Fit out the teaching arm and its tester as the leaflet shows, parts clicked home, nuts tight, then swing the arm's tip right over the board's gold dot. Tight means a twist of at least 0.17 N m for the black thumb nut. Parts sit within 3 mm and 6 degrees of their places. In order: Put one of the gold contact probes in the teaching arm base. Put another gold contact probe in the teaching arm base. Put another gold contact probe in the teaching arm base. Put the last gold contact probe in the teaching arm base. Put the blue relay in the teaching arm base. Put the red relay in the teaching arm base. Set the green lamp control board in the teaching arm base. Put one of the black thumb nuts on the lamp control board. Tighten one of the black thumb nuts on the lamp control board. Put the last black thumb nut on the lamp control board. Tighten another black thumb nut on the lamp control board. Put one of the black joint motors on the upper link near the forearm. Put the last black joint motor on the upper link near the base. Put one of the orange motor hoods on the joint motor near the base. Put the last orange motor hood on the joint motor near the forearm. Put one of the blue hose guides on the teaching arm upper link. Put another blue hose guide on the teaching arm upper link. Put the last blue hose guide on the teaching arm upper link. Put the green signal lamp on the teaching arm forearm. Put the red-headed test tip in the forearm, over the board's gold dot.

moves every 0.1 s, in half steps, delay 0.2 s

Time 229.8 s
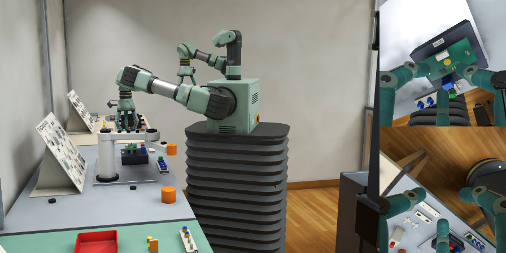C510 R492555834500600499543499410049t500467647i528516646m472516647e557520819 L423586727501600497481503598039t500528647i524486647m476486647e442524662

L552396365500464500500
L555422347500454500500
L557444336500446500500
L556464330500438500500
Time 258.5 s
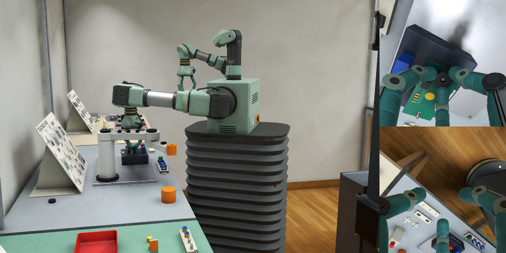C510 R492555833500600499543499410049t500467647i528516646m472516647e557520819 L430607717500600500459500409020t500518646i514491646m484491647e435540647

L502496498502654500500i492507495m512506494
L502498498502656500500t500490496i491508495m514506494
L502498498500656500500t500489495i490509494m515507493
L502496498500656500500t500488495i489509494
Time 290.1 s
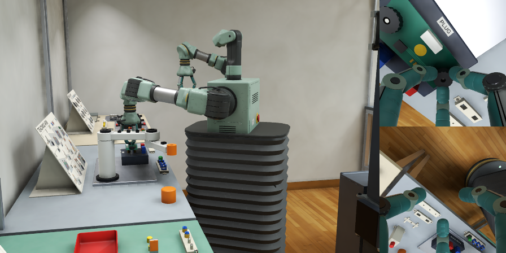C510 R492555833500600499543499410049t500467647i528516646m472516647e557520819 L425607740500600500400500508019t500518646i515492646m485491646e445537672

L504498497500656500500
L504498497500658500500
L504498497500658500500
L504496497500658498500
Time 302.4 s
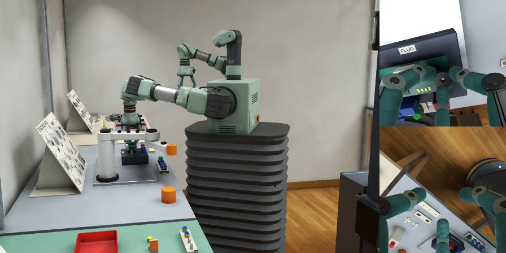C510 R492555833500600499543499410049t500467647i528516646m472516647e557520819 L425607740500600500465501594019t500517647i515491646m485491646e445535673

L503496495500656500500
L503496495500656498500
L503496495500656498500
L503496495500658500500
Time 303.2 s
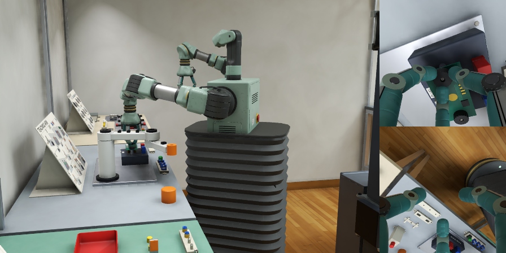C510 R492555834500600499543499410049t500467647i528516646m472516647e557520819 L425607740500600499597500524019t500517647i515491646m485491646e446533674

L503494495500482500500t500503500i502499500m498499500
L504494497500436500500t500504499i503499499m497498499
L502496498500394500500t500506500i505498499m495497500
L502496498500364500500i505498499m496498500
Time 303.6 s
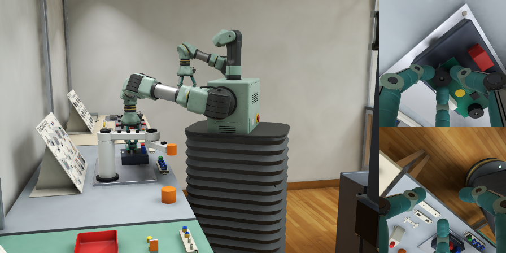C510 R492555833500600499543499410049t500467647i528516646m472516647e557520819 L426607740500600499600500507024t500520647i518489647m483490647e446533674

L501498496500346500500i503498500
L501498496500340502500
L501498496500336502500
L503498495500336502500
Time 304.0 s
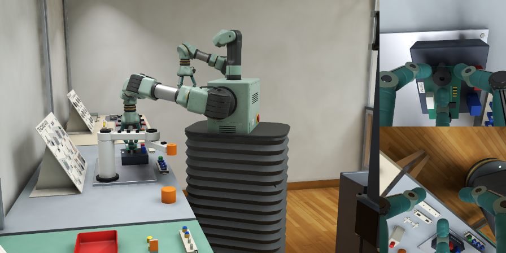C510 R492555834500600499543499410049t500467647i528516646m472516647e557520819 L425607740501600499571500570034t500525647i522487646m479487647e446533674

L504498497500334500500
L501496496500334500500e498518502
L501496496500334500500
L501496496500336502500
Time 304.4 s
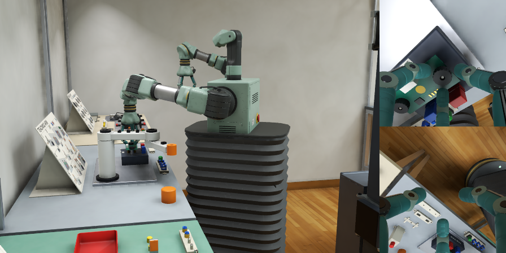C510 R492555833500600499543499410049t500467647i528516646m472516647e557520819 L426607740501600499491501600034t500525647i522487646m478487647e446534673

L501498496500336502500
L504498497500336502500
L502498498500336500500
L504498497500336500500
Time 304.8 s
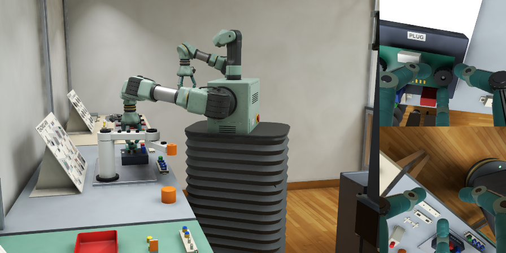C510 R492555833500600499543499410049t500467647i528516646m472516647e557520819 L425607740500600500417500556034t500525647i522487646m478487647e445535673

L502498498500334500500
L501496496500334500500
L501498496500334500500
L501498496500336502500t500497499i498501499m503502499
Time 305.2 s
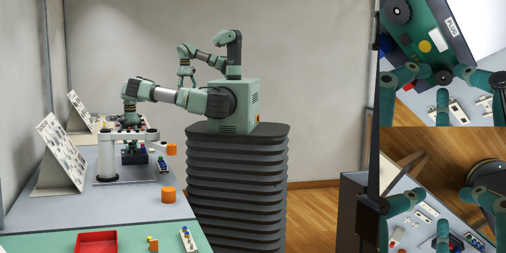C510 R492555834500600499543499410049t500467647i528516646m472516647e557520819 L426607740500600500404500471034t500525647i522487646m478487647e445537672

L504500497500336502500t500494498i494504498m507504497
L504500497500362502500t500495500i497502500m504502500
L504500497500408500500t500497501m503501501
Lt500497501i498501501m497499501
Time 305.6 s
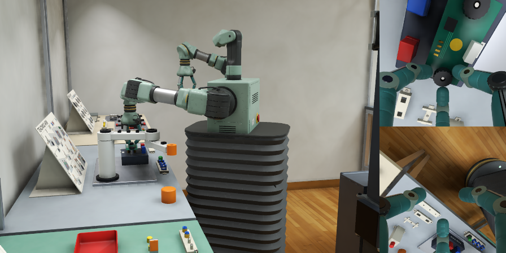C510 R492555833500600499543499410049t500467647i528516646m472516647e557520819 L425607740500600500462500408026t500521646i519489645m482490645e444538672

Lt500496500
Lt500495500i497502501
Lt500500499i497502501
Lt500501499i496502500
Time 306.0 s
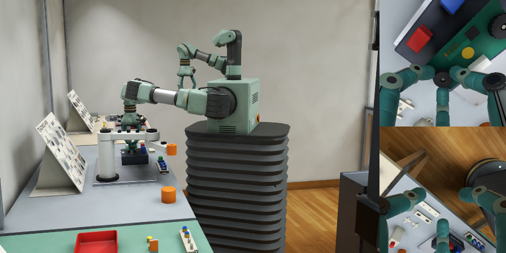C510 R492555833500600499543499410049t500467647i528516646m472516647e557520819 L426607740500600500490500400024t500518647i517490646m481489646e444539672

L502498498t500498499i499501499
Lt500493498i495503497m505502498
Lt500492498i494503497m506503498
L501498496502508500500i494504497m506503498
L502498498502548500500t500492497i492505496m505504498
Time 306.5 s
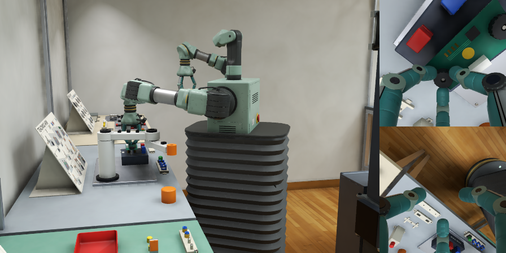C510 R492555834500600499543499410049t500467647i528516646m472516647e557520819 L426607740500600500490500400021t500517647i515491646m482490645e444539672

L502498498500592500500t500491496i491506495m506504497
L502496498500630500500i491507495m507504497
L502496498500648500500t500490495i490508494m509505496
L502496500500654500500t500489495i489508493m510505495
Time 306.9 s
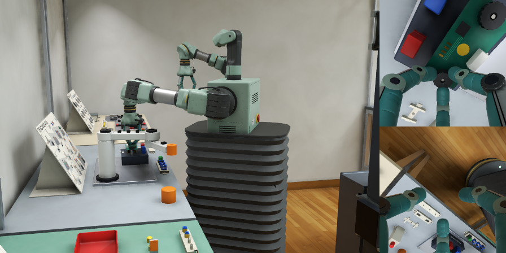C510 R492555833500600499543499410049t500467647i528516646m472516647e557520819 L426607740500600500464500407019t500517647i514491646m483490645e444539672

L502496500502656500500t500488495i488509493m511506495
L504496499502656500500m510506495
L504496499502658500500t500489495
L504496499500658500500
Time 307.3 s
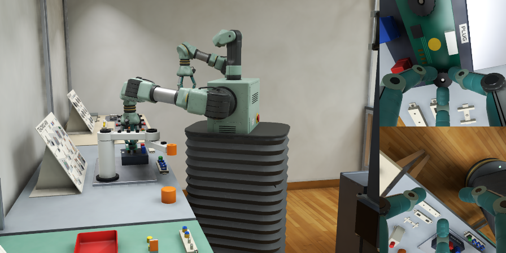C510 R492555833500600499543499410049t500467647i528516646m472516647e557520819 L425607740500600500407500463019t500517647i514492646m484491645e445537672

L504496499500658500500
L506496499500658500500
L506496497500658500500
L506496497500658500500
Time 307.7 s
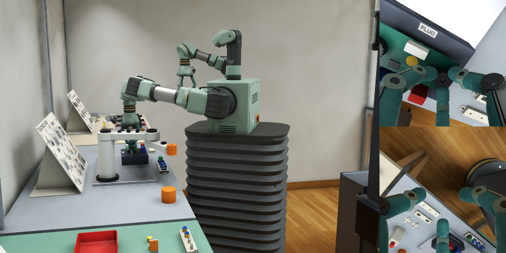C510 R492555833500600499543499410049t500467647i528516646m472516647e557520819 L425607740500600500411500545019t500517647i514492646m483491645e445536673

L506496497500656498500
L506496497500656498500
L506496497500656498500
L505496495500658500500
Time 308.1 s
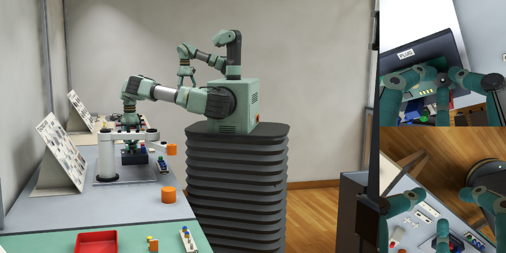C510 R492555834500600499543499410049t500467647i528516646m472516647e557520819 L425607740500600500475500597019t500517647i515492646m484491645e445535673

L505496495500658500500
L505496495500658500500
L505496495500656500500
L505496495500656500500t500488494i489509493
